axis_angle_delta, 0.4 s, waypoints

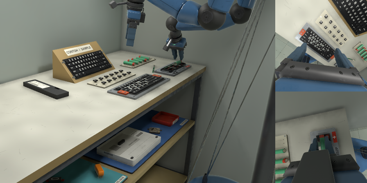R 410 -347 56, -7 -53 -84, -99 13 0, 26. L 502 132 205, 12 -4 -99, 43 -90 9, 94. Base. Camera -15 1369 443, 33 -89 -32, -93 -37 7

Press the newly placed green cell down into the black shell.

right position: 1.7 -0.2 -0.4; rotation: -0.42 0.74 -0.53 0.1
left position: 0.0 0.0 0.0
base: 0.0 0.0 0.0
